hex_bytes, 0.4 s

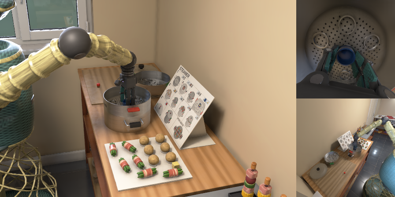R -87 802 1546, -1 100 0, -52 -1 85, 50. Base. Camera 927, 1 45 89, 100 -3 0

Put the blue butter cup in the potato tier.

7FE7FF80B8008008006B4800800800
